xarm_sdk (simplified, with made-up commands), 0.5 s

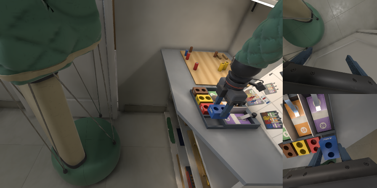R 263 -705 873, 0 0 -100, -74 -68 0, 49. L 13 352 656, 0 0 -100, 0 100 0, 110. Base. Camera -295 -707 1306, 61 44 -65, 63 -77 7
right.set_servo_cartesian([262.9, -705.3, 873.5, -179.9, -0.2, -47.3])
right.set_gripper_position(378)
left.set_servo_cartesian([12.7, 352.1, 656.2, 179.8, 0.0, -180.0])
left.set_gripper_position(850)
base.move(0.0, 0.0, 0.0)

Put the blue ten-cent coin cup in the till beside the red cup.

right.set_servo_cartesian([265.2, -705.9, 872.4, -179.9, -0.2, -47.3])
right.set_gripper_position(302)
left.set_servo_cartesian([12.7, 352.0, 656.2, 179.8, 0.0, -180.0])
